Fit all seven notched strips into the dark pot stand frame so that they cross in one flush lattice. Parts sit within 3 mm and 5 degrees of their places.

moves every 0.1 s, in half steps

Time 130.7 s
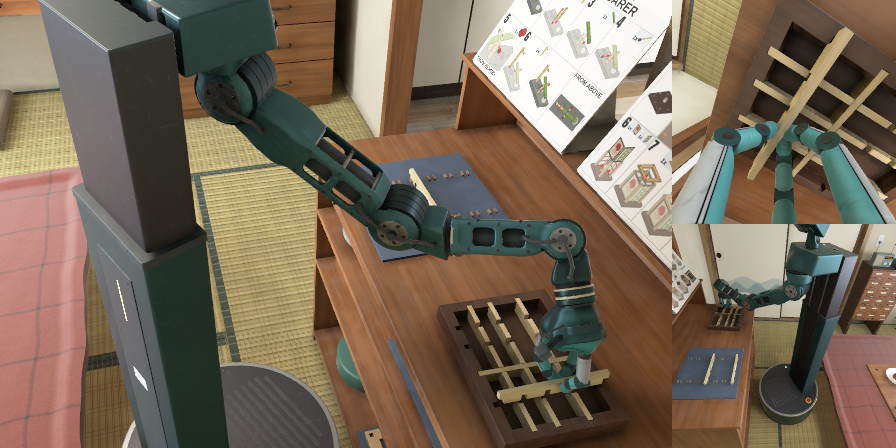C540 R605721422505599489477512596003t500484652i505503651m495503651e536674466

hold
hold
hold
R500502502498500500500
R500506502496500498500
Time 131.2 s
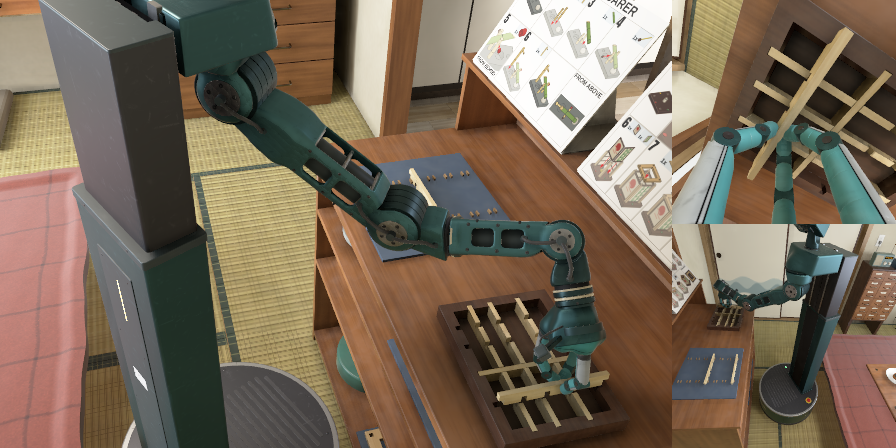C540 R605722423506599487477514596003t500484652i505503651m495503651e535674467

R498510504494500498500
R498510502
R496508500
R496506500
R496504500
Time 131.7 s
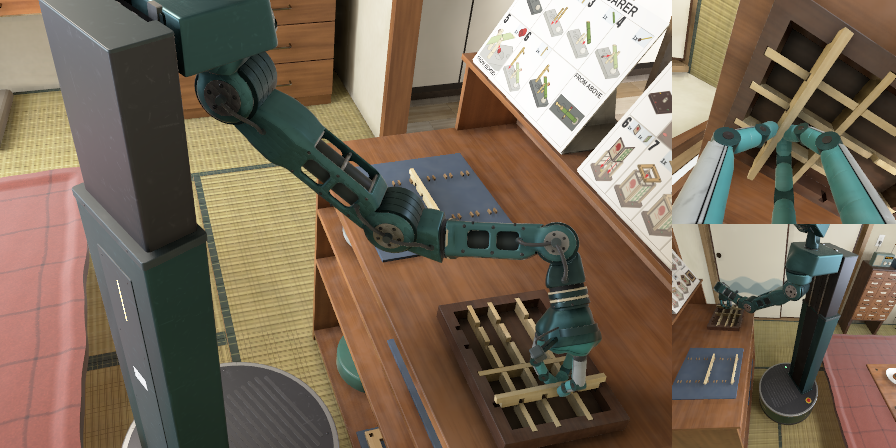C540 R605724423506599485477516596003t500484652i505503651m495503651e534676468

R498504500498500502500
R500508500498500504500
R502512500498500506500i474485478
R502512500
R500510500
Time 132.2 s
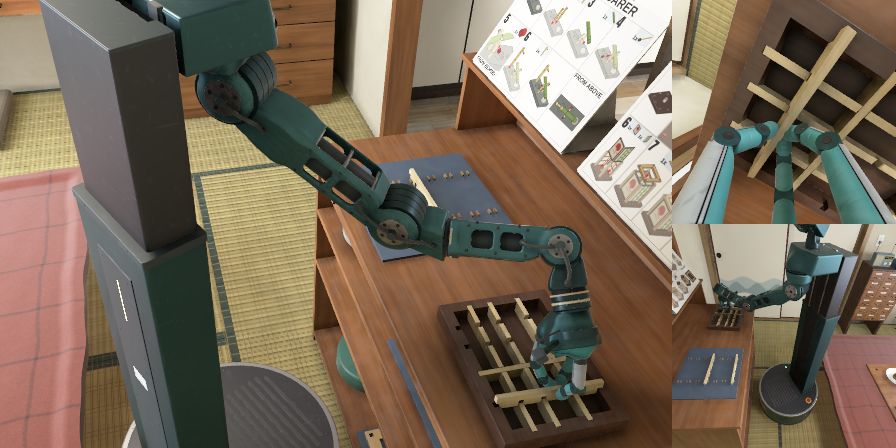C540 R605727423503599484476516596003t500484652i505503651m495503651e535675468

R500508500500500502500
R500506502
R500504504
R498504506
R498502506
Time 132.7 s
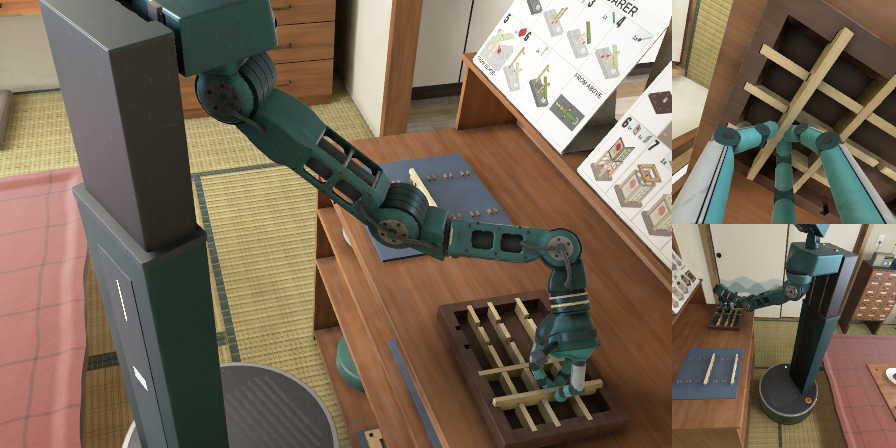C540 R605728423503599484476516596003t500484652i505503651m495503651e536674468

R498502506504500500500
R500504504508500502500
R500506502514500504500
R500508498518500504500
R500512498518500504500
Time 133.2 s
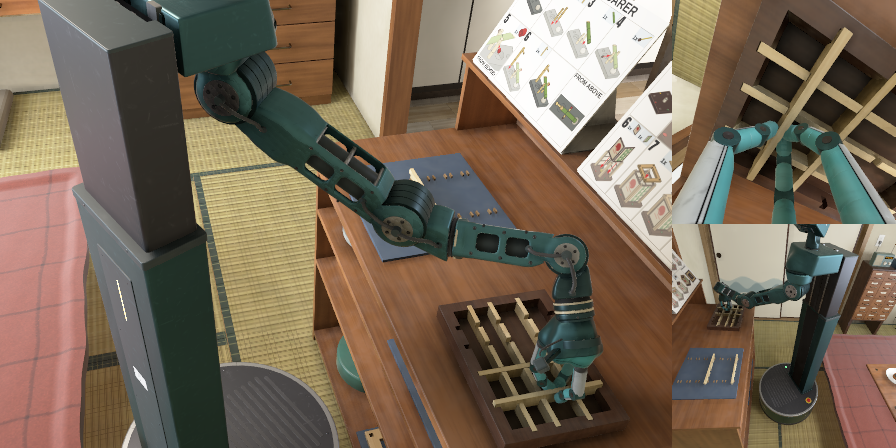C540 R605729423501600494476506597003t500484652i505503651m495503651e537671465

R500512498514500504500
R500506498508500504500
R500502500
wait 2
Rt500516492i482489487m519489486
R500498502t500504498i495497497m505497497
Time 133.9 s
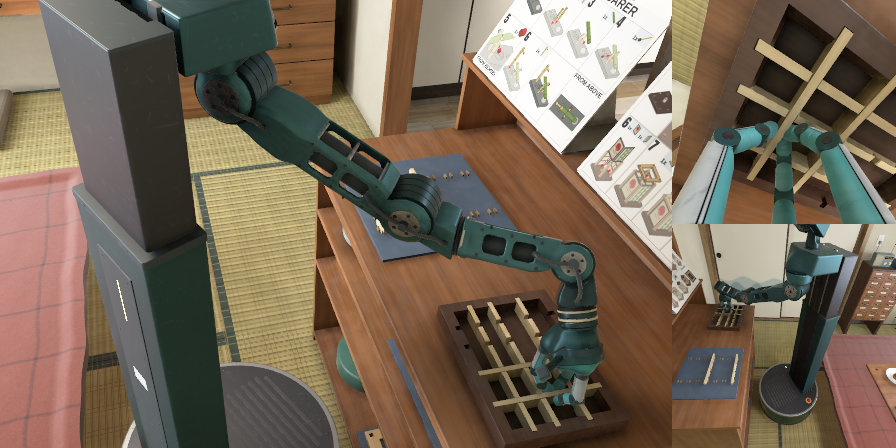C540 R605730423499600499476501597003t500483652i505503651m495503651e539666463

Rt500499500i501500500m499500500
R500498500t500499500i501501500m499501500
Rt500499499i501501499m499501499
R500494500t500499499i502501499m498501499
R500480500t500494499i508505500m492505500
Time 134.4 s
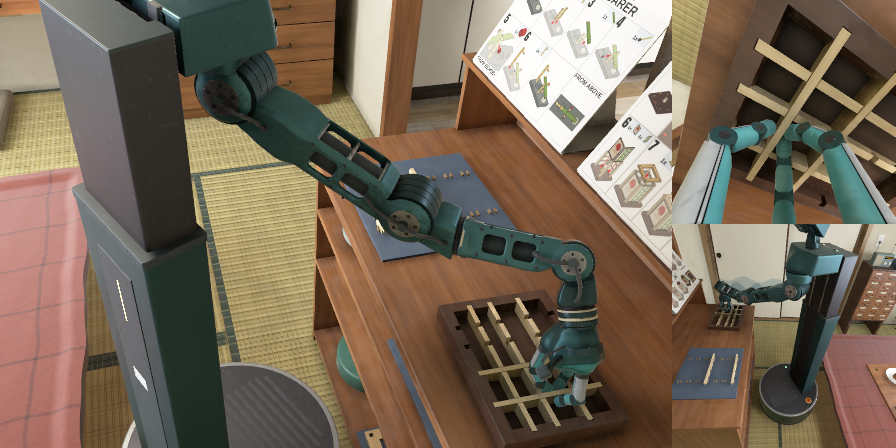C540 R605729423499600499476501597009t500480652i508505651m492504651e539666463

R500464506t500488500i514508501m486508501
R499458536500498502500t500490500
R497462574502492508500t500497500
R494468608500488510500t500503500m496502500
R490474628500486510500t500504500m498501500
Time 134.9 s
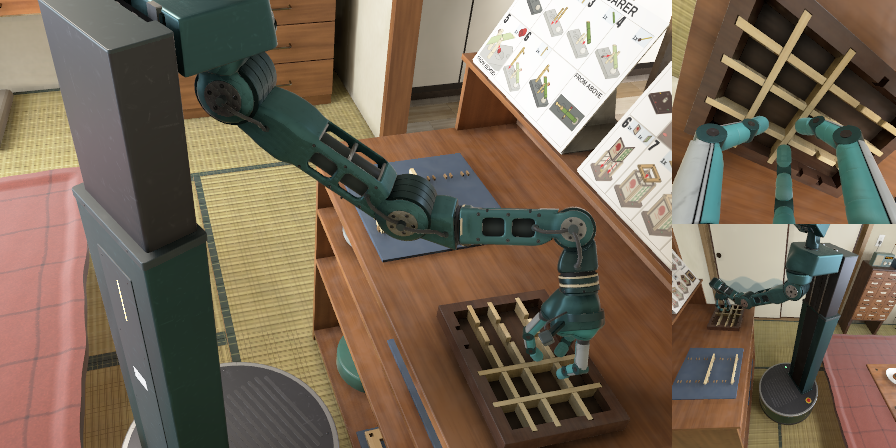C540 R605721433496600499473500596035t500470652i521512652m479512652e539671470

R484482634500486508500
R482484634500486508500
R478490636500484506500
R476492636500482504500i501500500
R470496636500482502500
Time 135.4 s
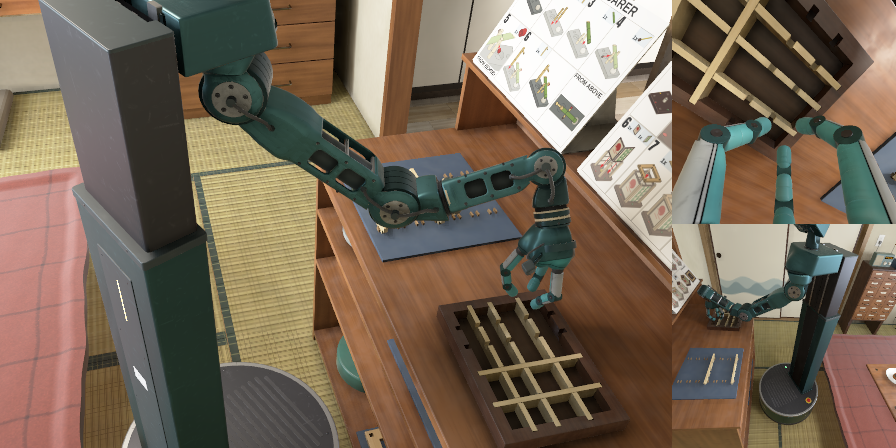C540 R599716471491600497458499591035t500474652i522513652m478513652e535680489

R468498632502482500500
R466500630502482500500
R464502631502482498500
R460502633502482496500
R456506631502482496500
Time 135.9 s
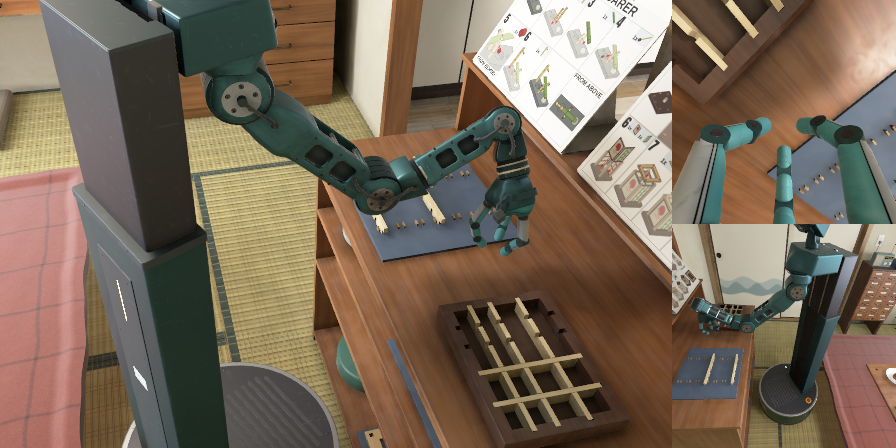C540 R590716506493600496444500583035t500474652i522513652m478513652e526686505

R452508629502482496500
R448512625502482496500
R444514623504484496500
R440518621504486496500
R434520617506486496500
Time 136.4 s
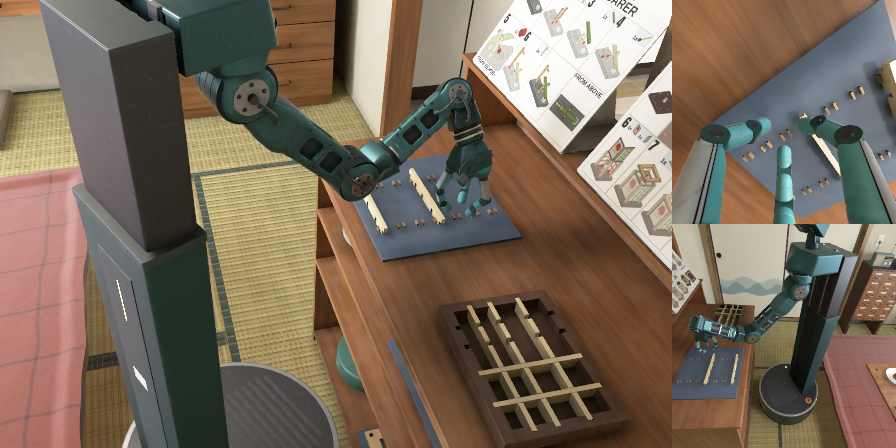C540 R577719538498600497432501574035t500474652i522513652m478513652e516689520

R434520609506488496500
R453520577504492498500
R475520540
R490514514502498500500
hold
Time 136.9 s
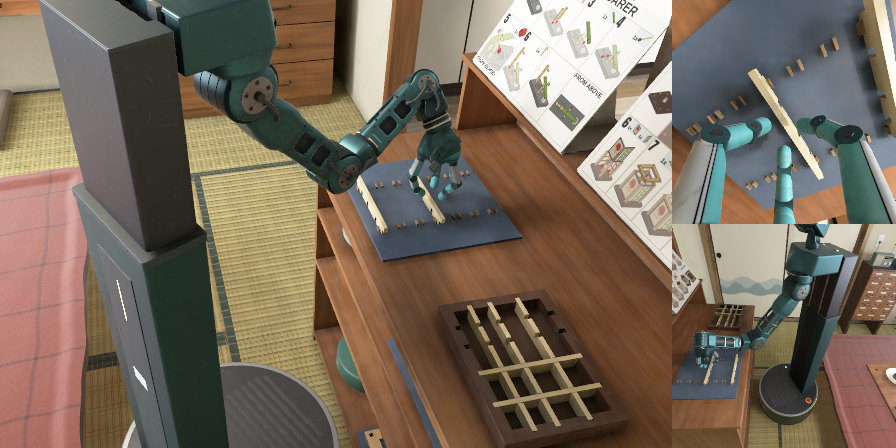C540 R566724555501600499428501569035t500474652i522513652m478513652e508691526

hold
hold
hold
hold
Re500494498
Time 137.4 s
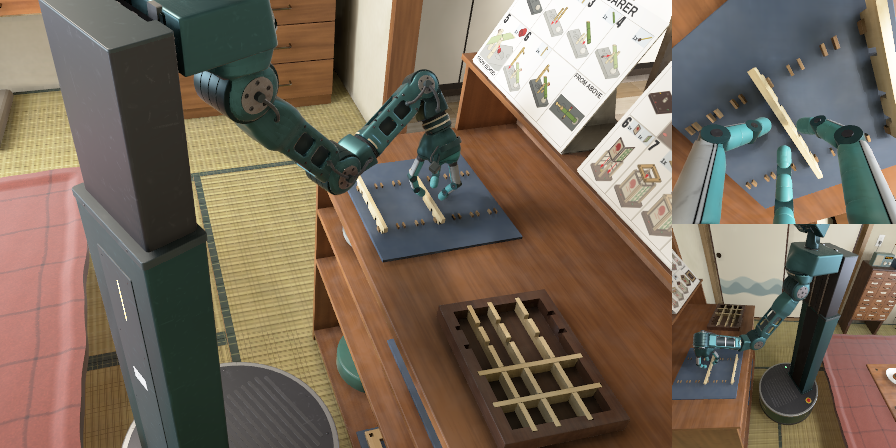C540 R566724555501600500428501569035t500474652i522513652m478513652e508691526

R500502500e498486496
R500502500e496480494
Re494476494
Re494472494
Re494468494
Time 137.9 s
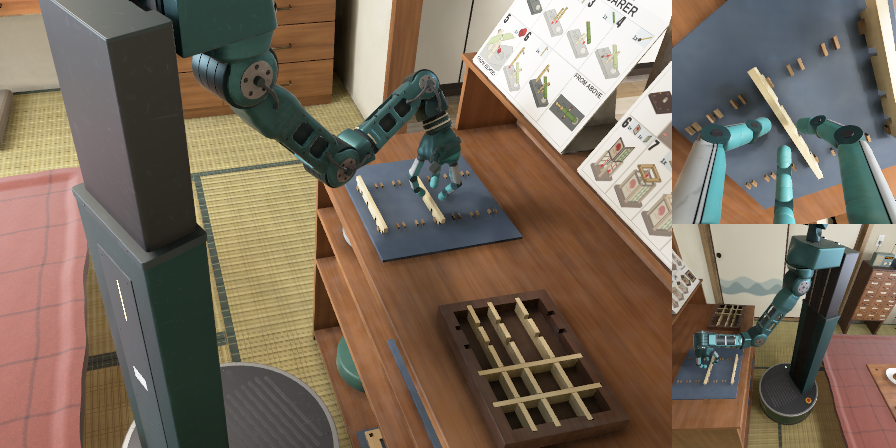C540 R566724555501600500428500569035t500474652i522513652m478513652e507686525

Re494466494
Re494464494
Re494462494
Re496462494
Re496462496
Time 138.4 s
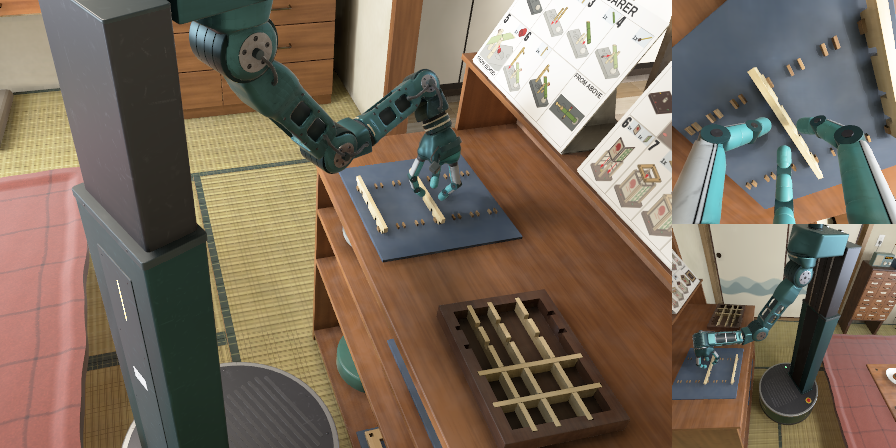C540 R566725555500600500428500569035t500474652i522513652m478513652e505677523

Re496464496
Re498464498
Re498468498
Re500474498
R500498500e500480500
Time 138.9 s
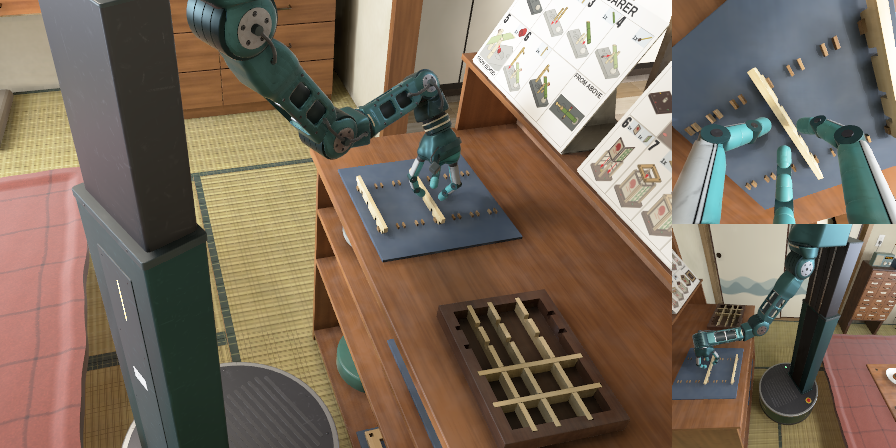C540 R566725555501600500428500569035t500474652i522513652m478513652e505668523

Re500484500
R500498500
hold
hold
hold
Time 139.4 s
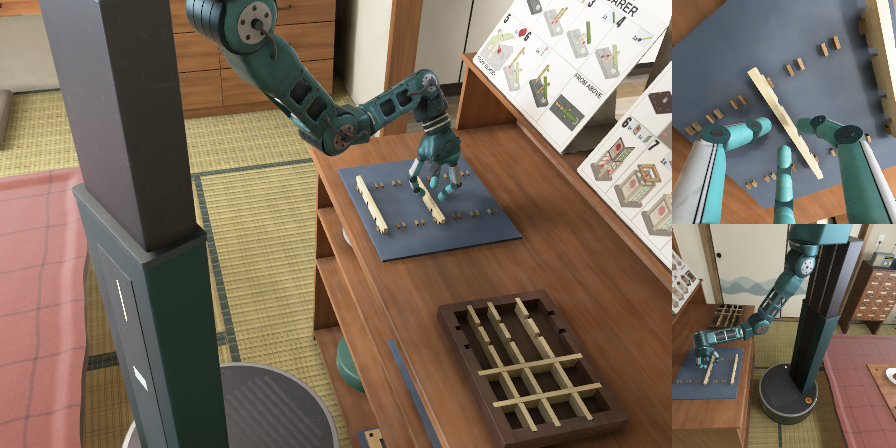C540 R566725555501600500428501569035t500474652i522513652m478513652e505666522

R500512500500500502500i499500500m501499500
R500524500t500504500i496498500m504498500
R502526500
R502518502m504498500
R504510502t500504500i496498500m504498500
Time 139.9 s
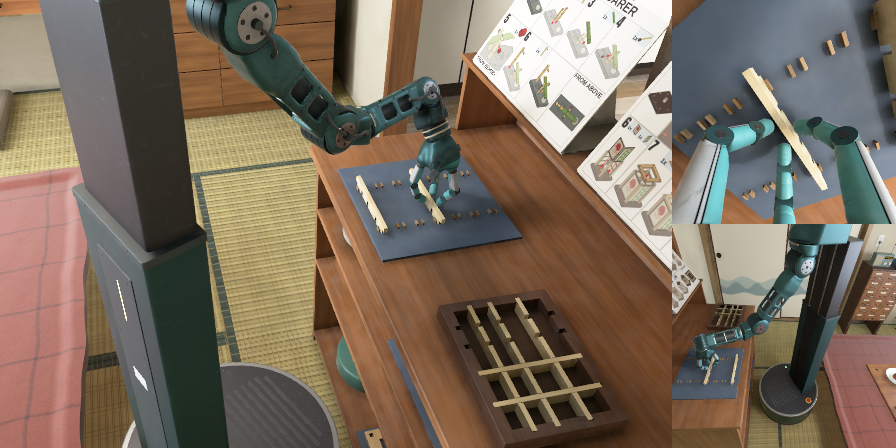C540 R567729556500600500428500569027t500478652i519511652m482511652e506665523

Rm504498500
Rt500504500i496498500m504498500
Rt500504500i496498500m504498500
Ri496498500m504498500
Rt500504500i496498500m504497500
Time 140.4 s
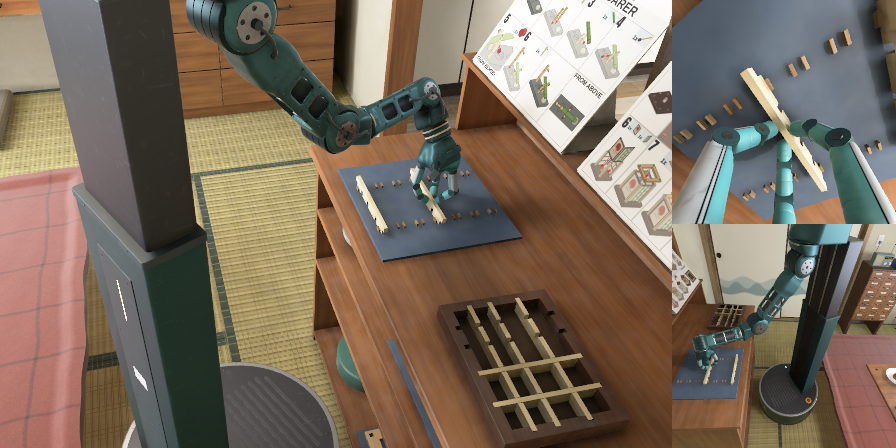C540 R567730556500600500428500569016t500483652i514508653m487508653e506665523

Rt500504501i501500500m505497500
Rm505497500
Rt500505500m506497499
Rt500506499m504498499
Rm501500499
